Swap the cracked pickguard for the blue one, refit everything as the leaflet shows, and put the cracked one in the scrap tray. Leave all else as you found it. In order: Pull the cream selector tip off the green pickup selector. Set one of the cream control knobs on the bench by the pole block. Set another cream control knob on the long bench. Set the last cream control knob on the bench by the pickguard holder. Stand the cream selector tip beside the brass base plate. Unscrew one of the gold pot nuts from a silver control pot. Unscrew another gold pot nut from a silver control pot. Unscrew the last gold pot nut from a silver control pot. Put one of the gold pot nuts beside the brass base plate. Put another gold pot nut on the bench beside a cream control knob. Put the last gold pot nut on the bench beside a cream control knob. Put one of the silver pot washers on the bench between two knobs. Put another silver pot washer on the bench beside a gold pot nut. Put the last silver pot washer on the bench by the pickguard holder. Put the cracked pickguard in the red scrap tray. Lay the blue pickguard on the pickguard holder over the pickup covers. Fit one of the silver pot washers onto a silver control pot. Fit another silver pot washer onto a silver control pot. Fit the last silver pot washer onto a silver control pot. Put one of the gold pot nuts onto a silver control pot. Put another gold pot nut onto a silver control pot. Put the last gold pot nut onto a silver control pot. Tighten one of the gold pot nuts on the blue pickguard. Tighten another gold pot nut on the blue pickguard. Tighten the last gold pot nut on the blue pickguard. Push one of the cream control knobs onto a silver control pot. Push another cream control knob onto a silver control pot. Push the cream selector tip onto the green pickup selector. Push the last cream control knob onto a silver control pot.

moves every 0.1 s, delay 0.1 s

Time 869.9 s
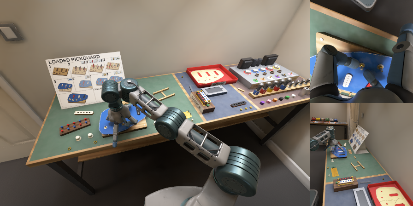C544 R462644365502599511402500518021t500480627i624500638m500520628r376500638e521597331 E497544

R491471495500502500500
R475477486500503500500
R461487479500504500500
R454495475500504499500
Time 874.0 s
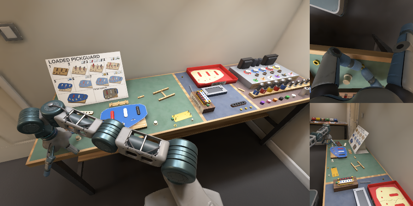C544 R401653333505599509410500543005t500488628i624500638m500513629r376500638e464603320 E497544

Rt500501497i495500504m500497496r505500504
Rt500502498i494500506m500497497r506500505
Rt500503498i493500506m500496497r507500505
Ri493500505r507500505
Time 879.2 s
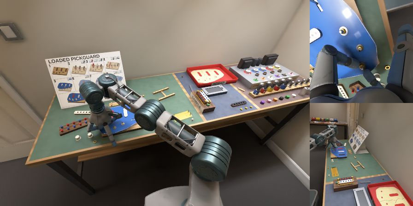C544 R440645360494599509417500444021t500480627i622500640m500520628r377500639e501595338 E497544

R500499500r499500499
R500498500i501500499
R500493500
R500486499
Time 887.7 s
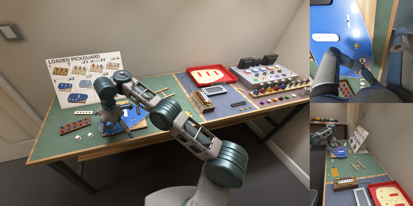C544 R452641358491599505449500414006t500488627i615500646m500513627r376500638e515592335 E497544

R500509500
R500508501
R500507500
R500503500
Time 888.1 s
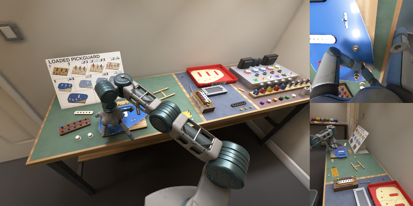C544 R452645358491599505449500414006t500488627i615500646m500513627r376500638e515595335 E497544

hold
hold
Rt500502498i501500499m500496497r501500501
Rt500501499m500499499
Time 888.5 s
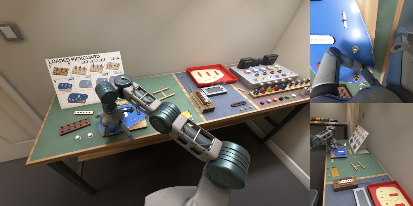C544 R452645358491599505449500414006t500488627i615500646m500513627r376500638e515595335 E497544

Rt500499500i500500501m500501500r500500499
Rt500496500m500504500r499500499
Rt500494500m500506500
Rt500493500i504500497m500506500r499500499
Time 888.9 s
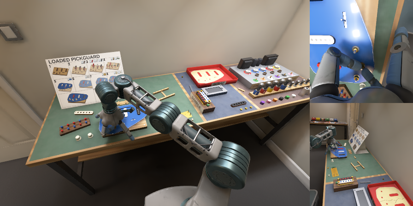C544 R452645358491599506449500414010t500486627i615500646m500515627r377500638e515595335 E497544

Ri506500495
Rr500500501
Ri505500495r499500500
R500499500i504500496r500500501
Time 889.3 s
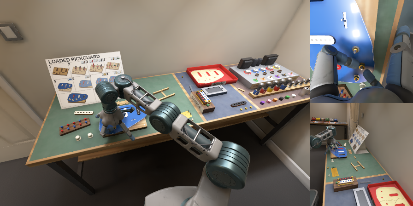C544 R452645358491599505449500414020t500480627i619500642m500520627r377500638e515595335 E497544

R500498500r500500501
R500492500i502500498
R501485500
R506476501500504500500
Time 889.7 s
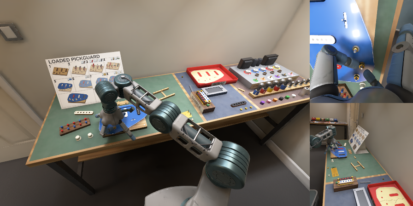C544 R452643358491599505449500414021t500480627i623500639m500520627r376500638e515592335 E497544

R514472502500508500500
R531480503499512500500
R546491505499517499500
R554497506499520499500
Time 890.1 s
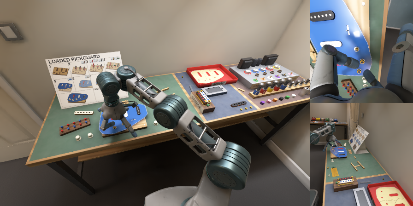C544 R462634360492599506437500422021t500480627i624500639m500520627r376500638e526584332 E497544

R554499505499521499500e542498482
R554501505499523499500
R554501505499524499500
R553501506499525499500
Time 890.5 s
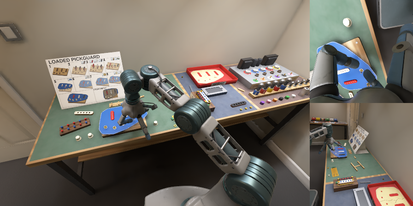C544 R485633362495600508415500447021t500480627i624500639m500520627r376500638e543584325 E497544

R554500506499525499500
R554500506500524500500
R553501506500524500500
R553501506500523499500
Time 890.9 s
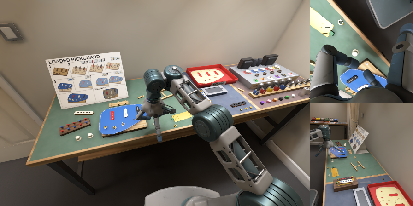C544 R508634364498600510402499482021t500480627i624500639m500520627r376500638e556584317 E497544

R553502506500522499500
R549511505500520500500
R541521504501518500500e516522486
R523529503501514499500e505531489
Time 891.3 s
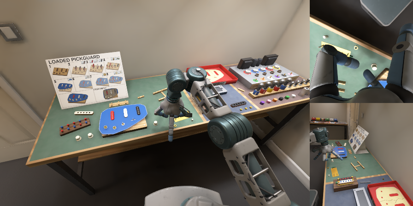C544 R530637367501599510401499514021t500480627i624500639m500520627r376500638e565589311 E497544

R507530501500510499500
R500520500500505500500
hold
hold
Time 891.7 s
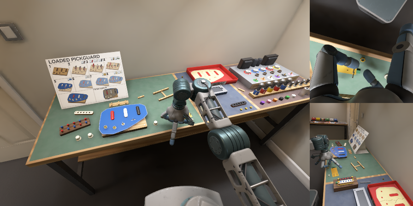C544 R534647367503599511404500527021t500480627i624500639m500520627r376500638e565597310 E497544

hold
hold
hold
hold
R500505499
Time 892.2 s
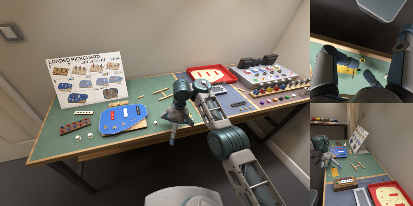C544 R534646367503599511404500526021t500480627i624500639m500520627r376500638e565597310 E497544

R499511498500501500500
R499513498
R500512499
R500510500
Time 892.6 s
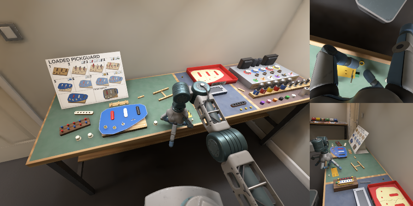C544 R534651366503599511404500527021t500480627i624500639m500520627r376500638e565602309 E497544

R500507500
R500503500
R500501500
hold
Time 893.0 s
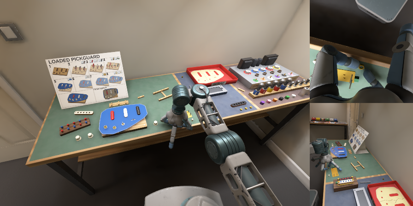C544 R534653366503599511404500527021t500480627i624500639m500520627r376500638e565604310 E497544

hold
Rt500505500m500495500
hold
Rt500505500m500495500
Rt500505500m500495500
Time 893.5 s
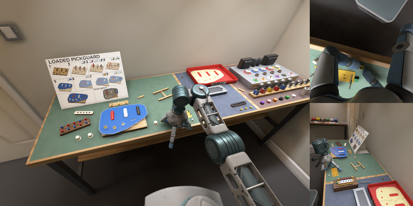C544 R534653366503599511404500527012t500485627i624500639m500516627r376500638e565604310 E497544

Rt500505500m500495500
Rt500505500m500495500
Rt500500499m500499499
Rt500501498i498500501m500497497r502500502
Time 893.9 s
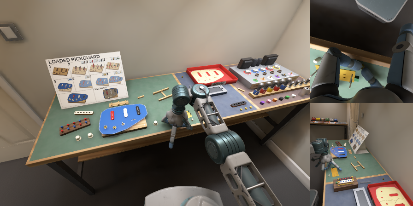C544 R534653366503599511404500527005t500488628i624500639m500513628r376500638e565604310 E497544

Rt500501497i496500504m500497496r505500504
Rt500502498i493500506m500497497r506500505
Ri493500505r506500505
Rt500503498i493500505m500496497r507500505
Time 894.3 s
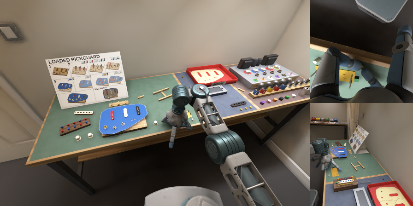C544 R534653366503599511404500527006t500488627i618500644m500513627r382500643e565604310 E497544

Ri493500505r507500505
Ri504500497r498500499
Ri505500496
Ri504500497r498500498
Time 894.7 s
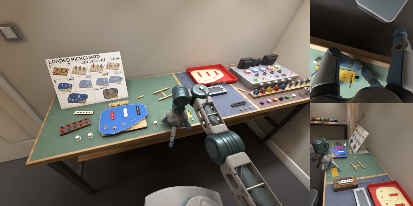C544 R534653366503599511404500527006t500488627i616500644m500513627r382500643e564604309 E497544

Ri503500497r498500499
Ri504500497
hold
hold
hold
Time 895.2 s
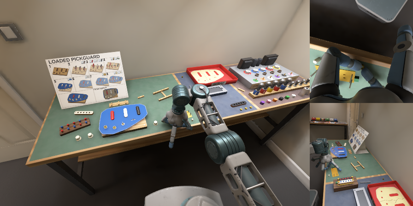C544 R534653366503599511404500527006t500488627i622500640m500513627r380500642e565604310 E497544

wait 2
R498490500
R493480500
R476480499500499499500
R457487499500498499500
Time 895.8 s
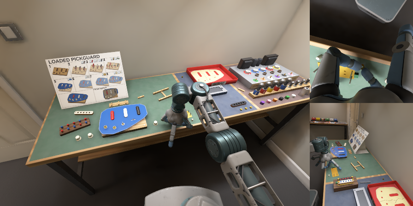C544 R532648366503599511404500527006t500488627i622500640m500513627r380500642e562598311 E497544

R445492499500498500500
R442494499500498500500
R441494499501498500500
R441494498501498500500
